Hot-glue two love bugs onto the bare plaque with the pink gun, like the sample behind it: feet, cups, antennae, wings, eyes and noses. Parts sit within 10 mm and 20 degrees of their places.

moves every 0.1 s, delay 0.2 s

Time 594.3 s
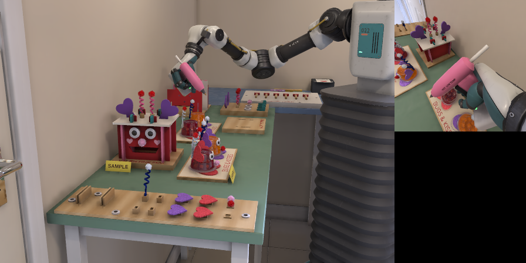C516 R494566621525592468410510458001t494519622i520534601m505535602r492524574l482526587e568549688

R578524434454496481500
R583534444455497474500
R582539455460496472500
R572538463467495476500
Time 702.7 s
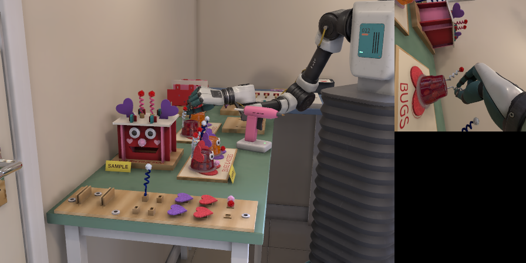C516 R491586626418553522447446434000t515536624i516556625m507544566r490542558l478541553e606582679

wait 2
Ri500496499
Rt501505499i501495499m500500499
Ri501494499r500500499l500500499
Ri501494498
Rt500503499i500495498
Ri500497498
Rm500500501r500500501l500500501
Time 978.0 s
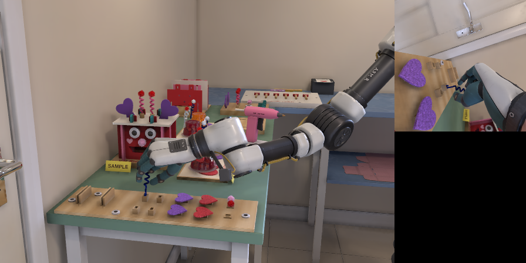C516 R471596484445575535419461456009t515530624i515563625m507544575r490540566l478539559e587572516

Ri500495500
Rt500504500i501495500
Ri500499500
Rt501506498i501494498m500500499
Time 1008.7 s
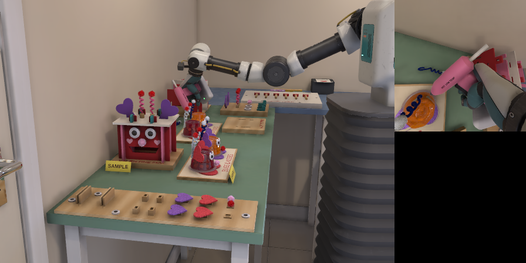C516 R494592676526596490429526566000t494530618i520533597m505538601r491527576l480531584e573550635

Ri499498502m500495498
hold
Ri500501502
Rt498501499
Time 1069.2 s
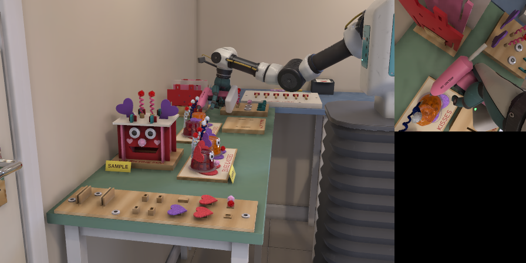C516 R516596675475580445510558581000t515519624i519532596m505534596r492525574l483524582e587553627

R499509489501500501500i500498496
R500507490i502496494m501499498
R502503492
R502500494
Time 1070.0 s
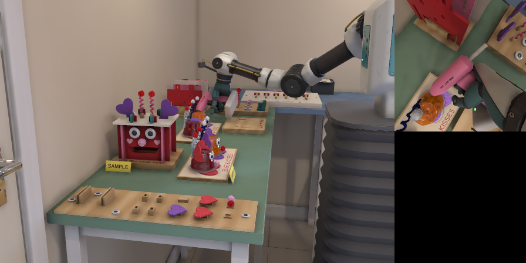C516 R515600671474580446510558581000t515519624i520531595m506534595r492525574l484524582e589558625

Ri499498493m499495489
hold
hold
Rt500501500i499499497m500496493
Rt500502500
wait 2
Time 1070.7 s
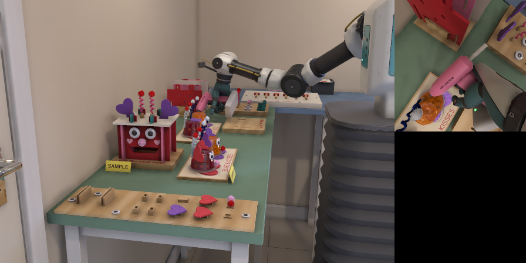C516 R515600671474580446509558581000t515519624i519531592m505533592r492525574l484524582e589558625

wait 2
Ri500499494m500496490
Rm500495488
hold
Rm500496491
Rt500502500m500496491
hold
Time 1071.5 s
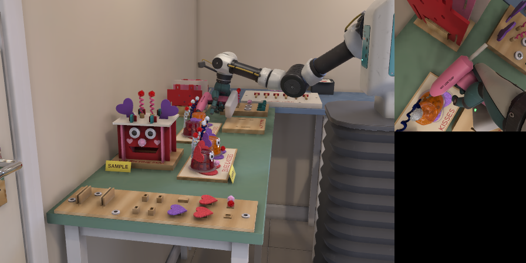C516 R515600671474580446509558581000t515519624i519531590m505532590r492525574l484524581e589558625

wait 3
R502496499
R504493499
R504492499
R503493498
R501494498
R500493497
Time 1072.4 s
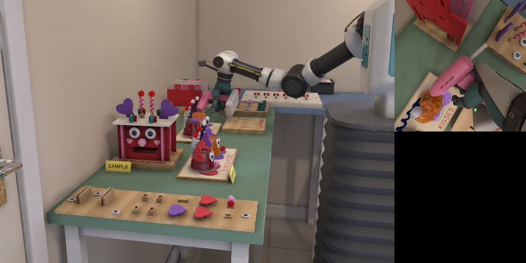C516 R516599671474580446509558581000t515519624i519531590m505532590r492525574l484524581e590558625

R499492497
hold
hold
hold
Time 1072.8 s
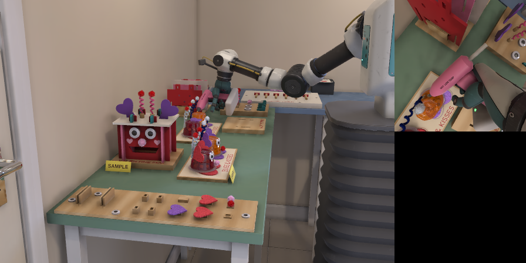C516 R516597671474580446510558581000t515519624i519531589m505532589r492525574l484524581e589558625

R501497499i500501505m500503508
Ri500501506m500506511
Ri501502506m500508512
Rt500501500i501501505m500506509
Ri500500504m500500504
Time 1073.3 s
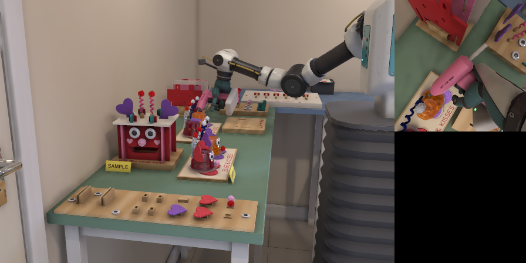C516 R516597671474580446509558581000t515520624i519533596m505535597r492525574l484524582e589558625

R501497499i500499503m500496501
Ri500500502m500496499
hold
Rm500499499
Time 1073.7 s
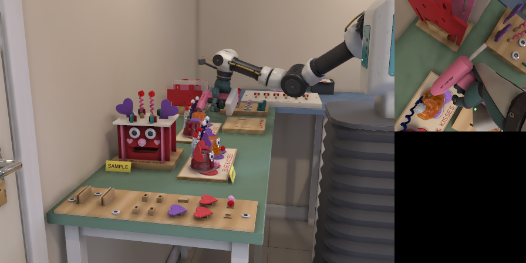C516 R516597671474580446509558581001t515520624i520533601m506538605r492525574l484524582e589558625

Ri500500499
hold
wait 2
R501491509t499501500
R504486516500498501500
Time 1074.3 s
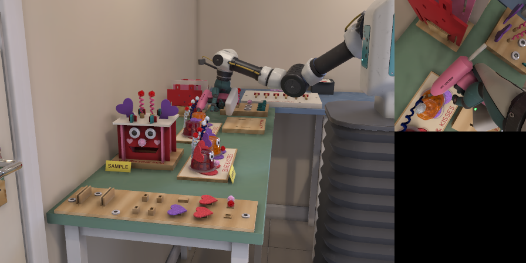C516 R515597671474580446509558581000t515521624i520534601m506536604r492525574l484524582e589558625

R516483512497490506500
R529487494494479511500
R534488467490469516500
R529488443487462519500
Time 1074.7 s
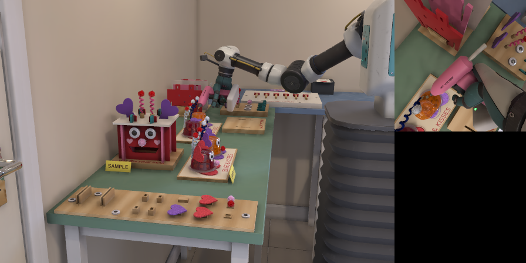C516 R518593675474577442501560580000t515521624i520534601m506536604r492525574l483524582e590555628

R523488424484460522500
R520489413482460525500
R520489406480463528500
R522491401478467534500
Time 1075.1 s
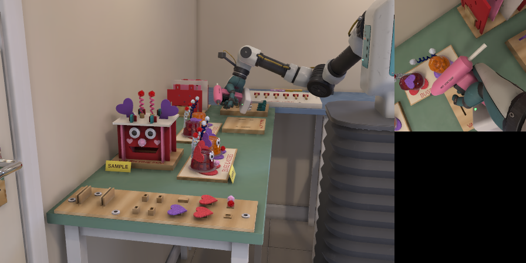C516 R529589653489561422451565558000t515521624i520534601m506536604r492525574l483524582e616560639

R523491399476473538500
R524494400475482542500
R523497404474490545500
R520504417476498542500
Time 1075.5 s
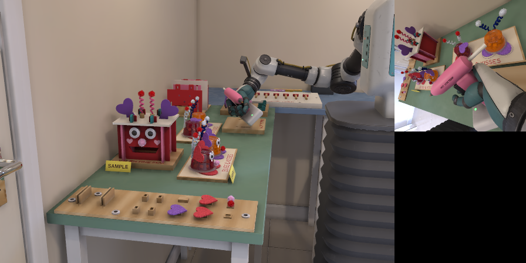C516 R538586616504536407411543513000t515521624i520534601m506536604r492525574l483524582e636558643

R515510431480504538500
R509514455487505526500
R504515477
R501511493
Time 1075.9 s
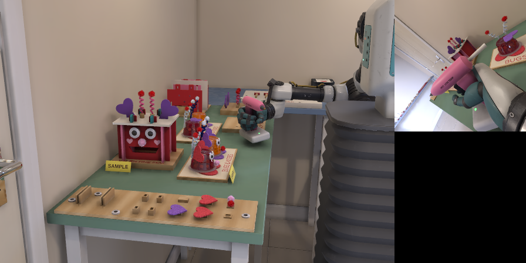C516 R544587586495507400400494505000t515521624i520534601m506536604r492525574l483524582e649569631

R500505498500500500500
hold
R500501499
hold
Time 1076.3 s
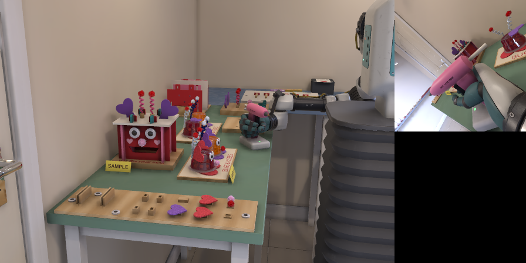C516 R545590583493503400401487507000t515521624i520534601m506536604r492525574l484524582e650576624

Rr500501498l503499497
Rt500501500r500500499l501500499
Rt500498500i500501500m500501500r500501501l499501501
Rt500496500i500503501m500504501r499503501l498502501
Rt500492501i501510508m499510506r498507508l497505505
Rt500475501i501533521m499537518r496542538l494535525
R500499505t499472499i501536520m499540518r494567541l494560525
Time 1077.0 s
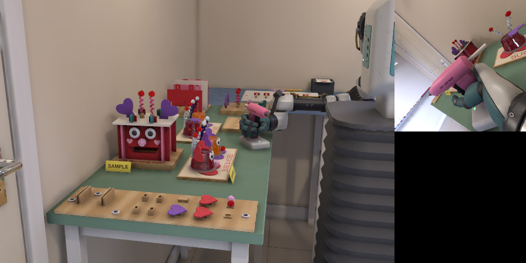C516 R545590583493504400401487507008t515516624i520538604m506541606r491528579l479527585e650576624

R501497524t501474496i500538513m499535512r497548529l494553515
R503494544t501492498i500524504m500521504r500524507l498527501
R504492556t500506500i500517501m500512501r501507501l499511497
R504491551t500513502m501507501r501506500l499507498
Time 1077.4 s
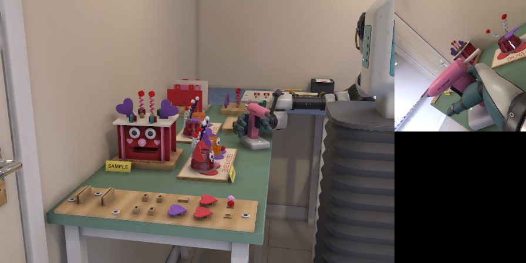C516 R545590591493504400401488507082t515487623i521583625m503585625r487586621l474586610e649571629

R502493531t500511501i500505500l499506498
Rt500506500m500502500r500502500
R500498499r500502500
hold
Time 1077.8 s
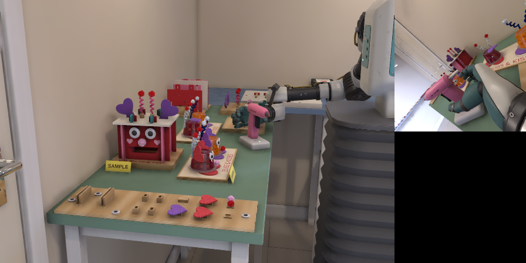C516 R546588605493504400401488507077t515500625i521591625m504592626r488591621l473593608e647564637

hold
Rt500499500i500502500m500498500
Rt500496500i498506500m500481495r500490500l500499500
Rt500491500i496510499m501462479r500467489l502477502
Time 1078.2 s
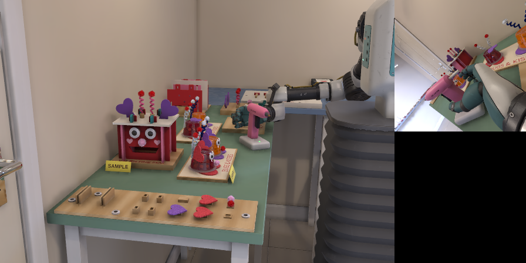C516 R546588605493503400401488507076t515501624i521592625m504592625r488593621l473592608e647564637

Rt500489499i495511498m502460461r502451465l506452485
Rt500491499m502473461r502461451l506453461
Rr502483460l503474453
Ri499501500l500497468
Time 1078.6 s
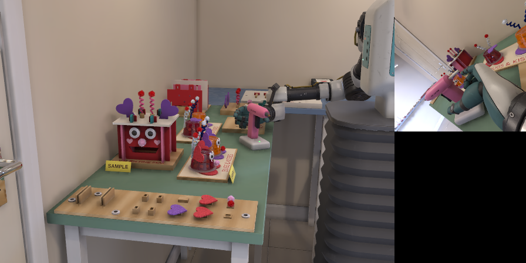C516 R546588605493503400401488507071t515491624i517604624m505549594r489548597l478551602e647564637

Rm500499494
Rm500500495r500500498
R499497502499501495500t500513502i500488502l501500499
R498492511497503479500t500517502l501500499
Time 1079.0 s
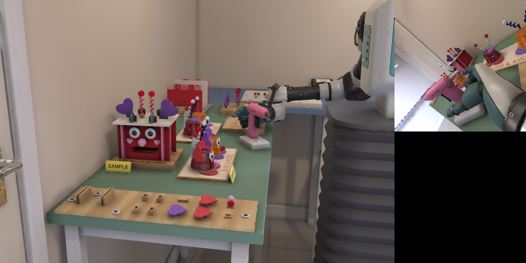C516 R546588605493503400401488507072t515488623i515606624m506543575r490540567l478539561e647564637

R496486521495506463500t500514501i500487501r500500499
R494484530493510455500t500509500i500489500
R492485535491513454500t500509500i500489500
R485490537489514458500t500511500i500490500
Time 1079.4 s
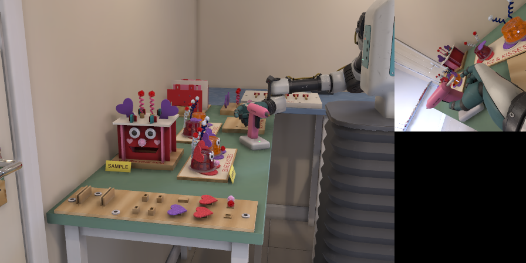C516 R545584612487502401404526513046t515505625i515589626m506544574r490540566l479539560e650552645

R478496536488514462500t500510500i500489500
R469503532488514466500t500509500i500489500
R462509526488514467500t500508499i500488499
R456512519488515468500t500509500i500487500
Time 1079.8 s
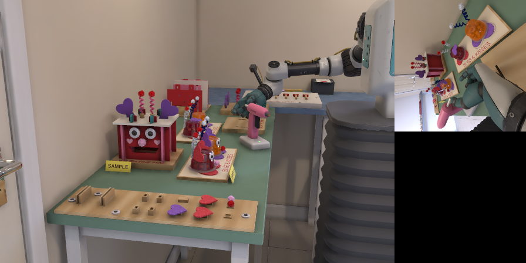C516 R539582625472499404429567520029t515516625i515577626m506544574r490540566l479539560e648544650

R451514513489518464500t500510500i500495500
R446515508491521460500t500509500i500495500
R444513502492525457500t500505498i501492498
R443512496493528455500t501516495i503480494m500500497r500501498l500500498
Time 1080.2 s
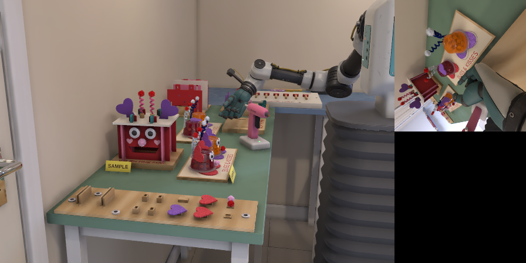C516 R521587633453503412470593519012t515527625i515565626m506543574r490540566l479539560e632561640

R454509490495524464500t500506498i500494498m500500499r500500499l500500499
R470506486497514480500t501513496i501491496m500500498r500501498l500500498
R488504489t500496501i499506502m500500502r500500501l500500501
R498501494t500503500i500498500m500500499r500500499l500500499
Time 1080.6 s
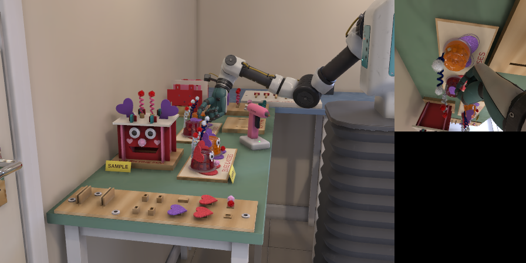C516 R501593633434525429524596512000t516538622i517552622m506544573r490540565l479539558e600567624

Rt499492503i498510503m500500502r500500502l500500501
R500498498
hold
R499498498t500504501i500498501
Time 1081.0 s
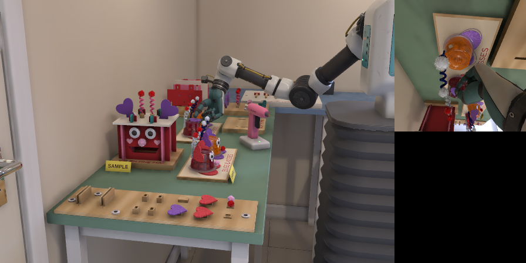C516 R499594631433526430527596511000t515536623i516557624m506544574r490540565l478539559e596567620

R496498497t500506500l501500501
R494498497t500506500i500495500
R495498497t500506500i501494500
R498498498t500505500i501494500
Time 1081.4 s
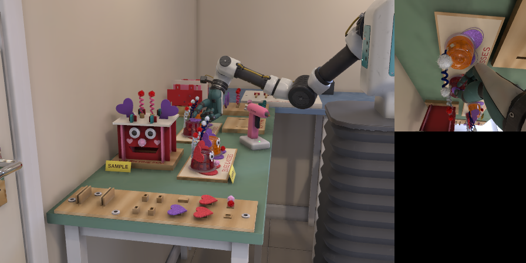C516 R498594630433526430526596511000t515537625i516558626m506544575r490540566l479539560e595567620

Rt500504500i501494500
R502496499t501506498i501495498m500500499r500500499l500500499
R505492503t501510496i501491496m500500497r500500497l500500497
R508488506t501509496i501494497
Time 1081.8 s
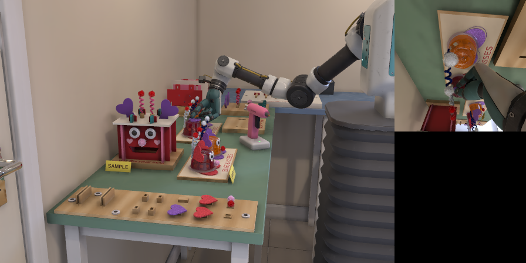C516 R497594630433526430526596511000t515539625i516554626m506544575r490540566l479539560e593566619

R507489506t501508497i501497498m500500497r500500497l501500497
R504494502i501498498m500500497r500500497
Ri500498498m500500497r500500497l500500498
Ri500498498m500500497r500500497l500501498
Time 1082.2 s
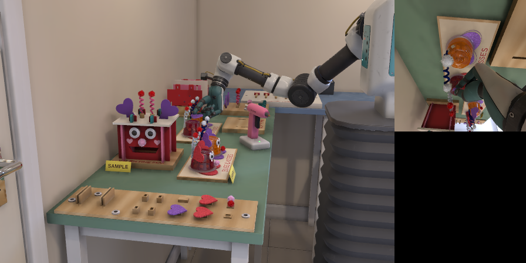C516 R499591632433526430526596511000t515538625i517551625m507544571r490540563l479539556e595566621

hold
R509493509510501502500t501507498i500500499m500500498r500501499
R522484525525502506500i500500499
R533476541539503510500i500500499m500500501
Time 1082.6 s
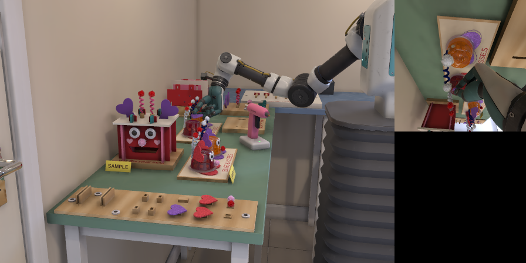C516 R499590633433528431526596514000t515538625i517551625m507544567r490540560l479540554e596566622

R536473555550502515500i500499499m500500501l500500501
R530476560553499519500t500506498i500500499r500500501
R516485558551493522500i500501499m500500501
R502496551546488524500t501505498i500501499r500500501l500499501
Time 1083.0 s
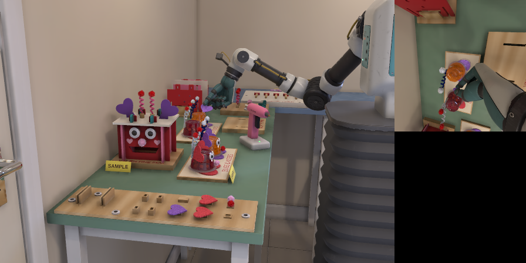C516 R510584650426547452514580558000t515538625i517551625m507544568r490541560l479540554e610570627

R487513533538484525500t501505499m500500502r500500501
R477526514531482526500i500501500r500500502l501499501
R477527496525485523500i500502500m500500502l501500501
R485518487522491518500i500502500
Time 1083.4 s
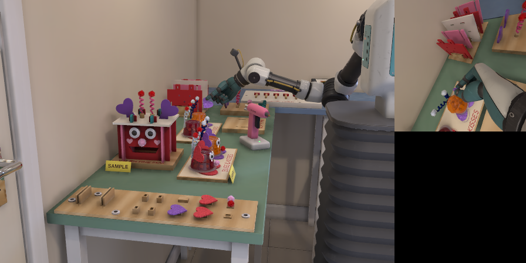C516 R509584667418545466482537591000t515537625i517551625m507544569r490541561l478540555e626571631

R494508483516497511500i500502500l500500501
R499503485i500501500m500500501
R501500489
R502500492t500504499r500500501
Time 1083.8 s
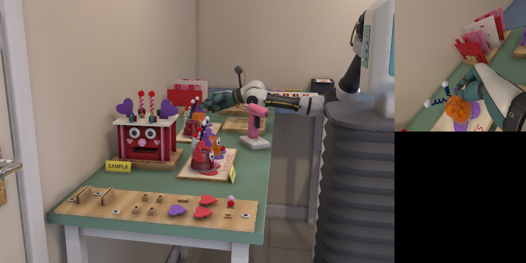C516 R504590663413537466467507594000t515538625i517552626m506544571r490541563l479539557e626579621

R502500495
hold
hold
hold
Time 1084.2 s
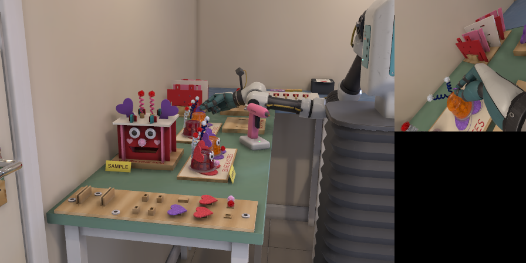C516 R504591661413536467467506594000t514537625i517551626m506544571r490541564l479539557e627580619

hold
hold
R500498499
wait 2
R500499499
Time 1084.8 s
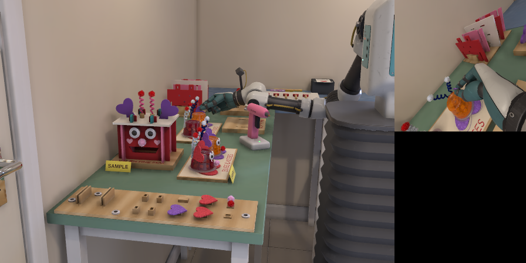C516 R504591661413536467467507594000t514537625i517551626m506544571r490541564l479539557e627580619

R499499500496500498500
R499499500490500496500
R499498500489500496500
hold
R500498499
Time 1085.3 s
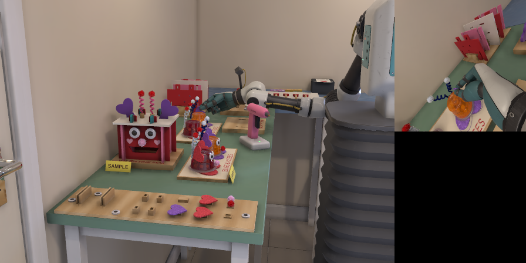C516 R504591661414536464467515593000t514537625i517551625m506544571r490541564l479539557e626579620

Rt502505499
hold
hold
hold
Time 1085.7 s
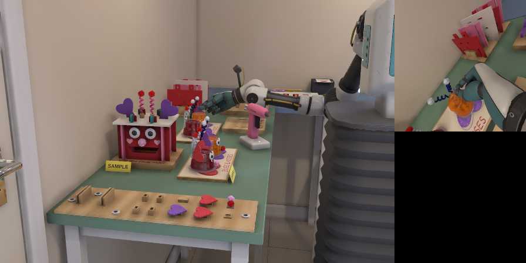C516 R504591661414536463468518593000t514537625i517551625m506544571r490541564l479539557e626579621

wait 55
R501498499
hold
hold
hold
hold
hold
hold
hold
hold
R501497499
hold
hold
hold
hold
hold
hold
hold
hold
Rt501503499
Rt500501500
Rt500498500i500502500
Rt500496500i499504501
Rt501494499i499509500
Rt501493499i498517500m500500502r500500501l500500501
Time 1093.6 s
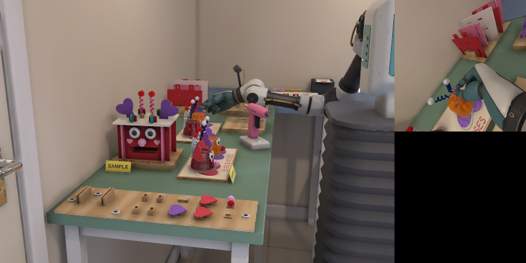C516 R504591661414536463468518593000t514536626i517552626m506544571r490541564l479539557e626579621

Rt501497499i499509499r500500502l500500502
Ri499503500m500500502
Rt500501500i500498500
Rt500501500
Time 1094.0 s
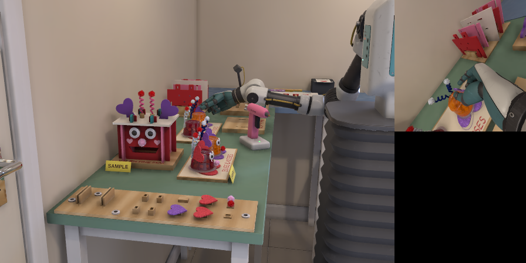C516 R504590661414536463468518593008t515530624i515564626m507544574r490541565l478539559e626579621

hold
Rr500499501
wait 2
R504495500
R509491502l500500501
R516485505
R522482507
